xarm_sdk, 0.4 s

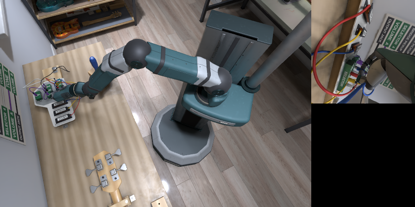R 265 -742 879, -33 -86 -39, 92 -38 6, 0, tips 18 34 107, 19 53 110, 7 45 62. Base. Camera 521 -112 1712, -41 -12 -90, -36 93 3
arm.set_servo_cartesian([265.0, -741.5, 879.0, 171.8, 66.8, 59.9])
arm.set_gripper_position(3)
arm.move_thumb(18.0, 33.6, 107.3)
arm.move_index(18.7, 52.6, 109.5)
arm.move_middle(6.7, 45.4, 62.3)
base.move(0.0, 0.0, 0.0)

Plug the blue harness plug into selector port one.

arm.set_servo_cartesian([264.7, -741.5, 874.5, 171.8, 66.8, 60.0])
arm.set_gripper_position(0)
arm.move_thumb(18.4, 43.0, 101.9)
arm.move_index(21.9, 40.0, 101.5)
arm.move_middle(6.7, 45.4, 62.5)
